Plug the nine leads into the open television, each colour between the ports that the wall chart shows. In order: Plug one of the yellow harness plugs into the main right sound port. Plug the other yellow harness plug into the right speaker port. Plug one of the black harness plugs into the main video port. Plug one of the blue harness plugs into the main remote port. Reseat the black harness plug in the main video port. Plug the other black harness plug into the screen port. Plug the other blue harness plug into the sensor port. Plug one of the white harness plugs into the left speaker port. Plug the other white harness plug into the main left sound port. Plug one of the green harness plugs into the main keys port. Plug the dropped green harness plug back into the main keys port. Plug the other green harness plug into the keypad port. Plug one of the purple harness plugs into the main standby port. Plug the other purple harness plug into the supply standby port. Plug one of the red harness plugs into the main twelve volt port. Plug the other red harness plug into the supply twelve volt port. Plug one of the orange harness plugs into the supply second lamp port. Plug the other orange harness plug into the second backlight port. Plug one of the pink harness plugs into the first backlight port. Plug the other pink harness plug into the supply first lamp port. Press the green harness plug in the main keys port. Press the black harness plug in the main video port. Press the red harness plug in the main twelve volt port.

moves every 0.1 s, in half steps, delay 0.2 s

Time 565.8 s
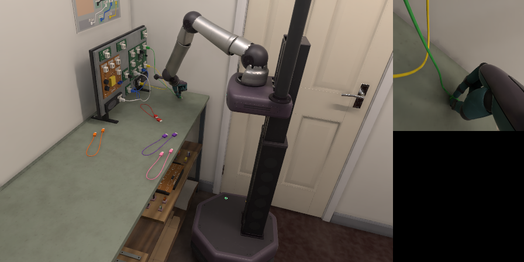C533 R486702665515598510529486595000t516538624i516555625m507544567r490542559l478540554e502577604

R501500498487454504500t499501500i500498500m500500501l501500501
R501500498488454502500
R501500496489454499500
R501502496493454498500r500500501e506488500
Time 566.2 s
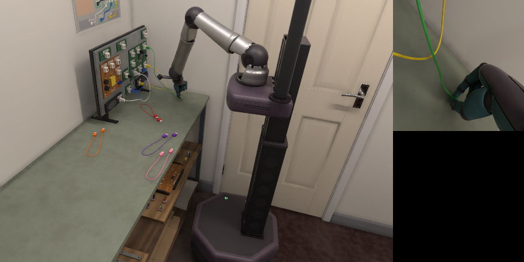C533 R486702665511599506504493600000t516538624i516556625m507544568r490542560l479540555e504572605

R500502494496454495500
R500504494498456492500
R498504492501456489500m500500501
R498504492503460489500
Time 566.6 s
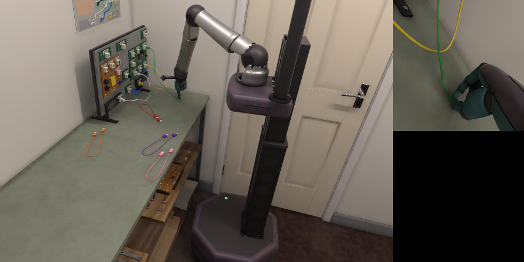C533 R486702665512599506478497598000t515539624i516556625m507544568r490542561l479540555e505570605

R495506491503462489500
R496506493503466491500
R498506492503470491500
R498508492505472490500
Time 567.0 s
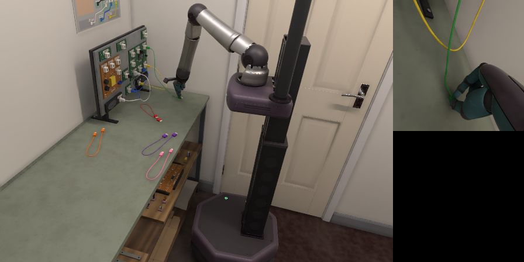C533 R486702664517598511458497591000t516538624i516556625m507544569r490542561l479540555e508570607

R498508492508478485500e481512485
R500510494513484480500e456522459
R500510494516488476500e439528437
R501510496517492474500e435536430
